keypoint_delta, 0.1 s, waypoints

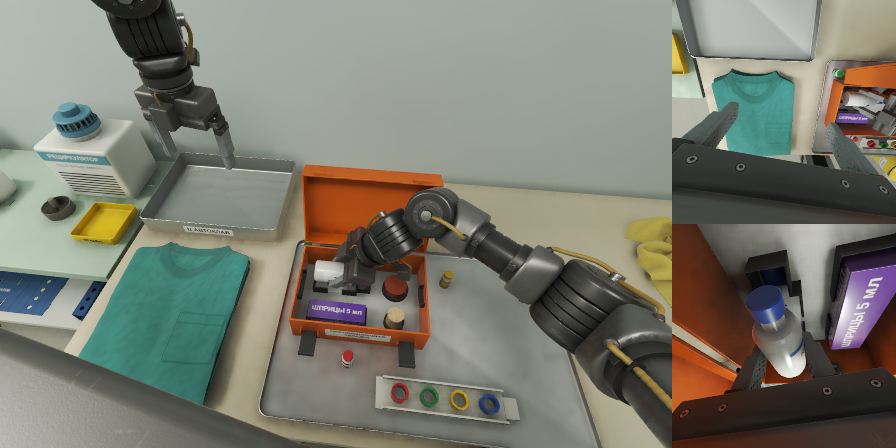R 3 625 383, -48 86 18, -11 14 -98, 45. L -242 367 466, 0 100 0, 95 0 -30, 110. Base. Camera 688, 0 77 64, 100 0 0

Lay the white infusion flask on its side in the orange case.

R501509501499501494501500503 L500500500 B500500500
